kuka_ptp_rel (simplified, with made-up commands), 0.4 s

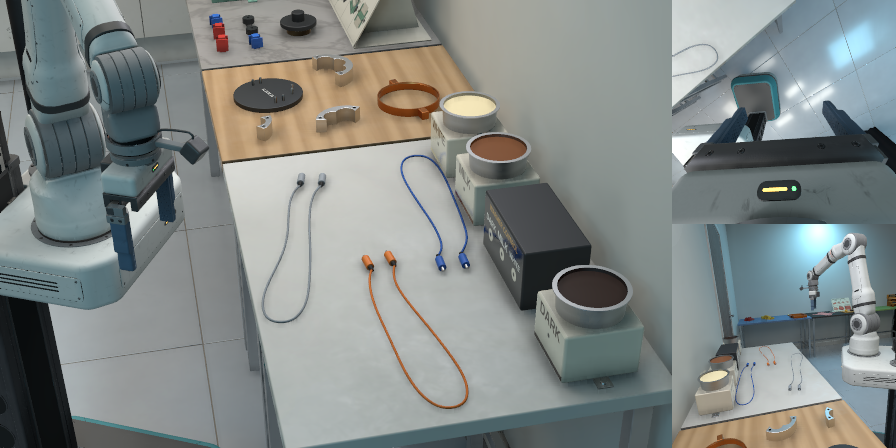R joints 46 7 107 0 67 -46, 366 -315 283, 0 0 -100, 0 -100 0, 110. Torso joints 516. Base. Camera 991 -1408 1074, -27 80 -54, 95 30 -3

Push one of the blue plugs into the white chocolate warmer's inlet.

PTP_REL {A1 -9.48, A2 -1.26, A3 6.51, A4 1.52, A5 -8.04, A6 18.50}
GRIP(62.1)
SET_base({forward -1.2, left 0.0, turn_left 0.00})
